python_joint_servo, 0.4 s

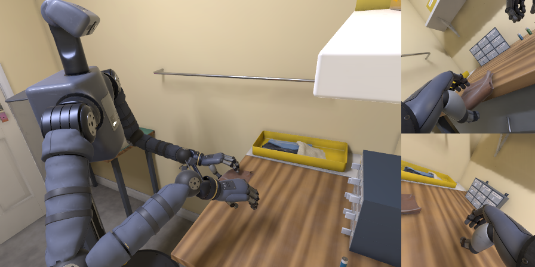R joints -1 50 -16 125 18 -50 47, 505 -256 233, 34 18 -92, 94 -2 34, 32, tips 15 24 124, 21 71 125, 4 71 125, -13 70 121, -27 73 109. L joints 7 20 -44 97 -47 -21 70, 538 19 138, 62 -28 -73, -68 28 -68, 66, tips 15 -6 125, 21 -87 126, 4 -88 125, -13 -87 122, -27 -89 109. Torso joints 809. Base. Camera 324 -817 768, 11 89 -44, 98 -16 -8
right.servo_j([-0.022, 0.866, -0.271, 2.180, 0.312, -0.876, 0.827])
right.gripper.move(0.032)
right.move_thumb(0.015, 0.024, 0.124)
right.move_index(0.021, 0.071, 0.125)
right.move_middle(0.004, 0.071, 0.125)
right.move_ring(-0.013, 0.070, 0.121)
right.move_little(-0.027, 0.073, 0.109)
left.servo_j([0.124, 0.349, -0.765, 1.690, -0.828, -0.374, 1.221])
left.gripper.move(0.066)
left.move_thumb(0.015, -0.006, 0.125)
left.move_index(0.021, -0.087, 0.126)
left.move_middle(0.004, -0.088, 0.125)
left.move_ring(-0.013, -0.087, 0.122)
left.move_little(-0.027, -0.089, 0.109)
torso.move(0.809)
base.move(0.000, 0.000, 0.000)

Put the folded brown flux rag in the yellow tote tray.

left.servo_j([0.160, 0.331, -0.780, 1.666, -0.805, -0.385, 1.207])
left.move_index(0.021, -0.086, 0.126)
